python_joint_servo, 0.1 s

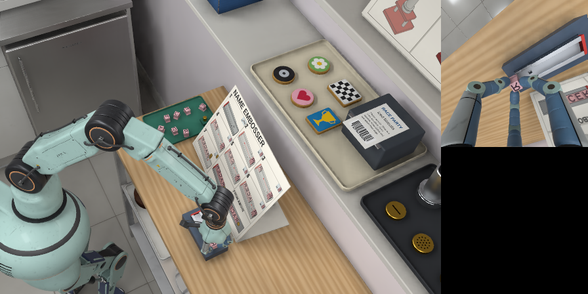R joints 75 37 88 11 53 -80, 130 -539 72, 0 0 -100, 100 -3 0, 19, tips 0 -17 146, 16 9 146, -15 9 146. Torso joints 254. Base. Camera -484 -876 1544, 51 29 -81, 54 -84 5
arm.servo_j([1.308, 0.640, 1.544, 0.190, 0.926, -1.395])
arm.gripper.move(0.019)
arm.move_thumb(0.000, -0.017, 0.146)
arm.move_index(0.016, 0.009, 0.146)
arm.move_middle(-0.015, 0.009, 0.146)
torso.move(0.254)
base.move(0.000, 0.000, 0.000)

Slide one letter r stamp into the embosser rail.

arm.servo_j([1.306, 0.645, 1.539, 0.189, 0.925, -1.399])
arm.gripper.move(0.004)
arm.move_thumb(0.000, -0.015, 0.145)
arm.move_index(0.014, 0.008, 0.145)
arm.move_middle(-0.013, 0.008, 0.145)
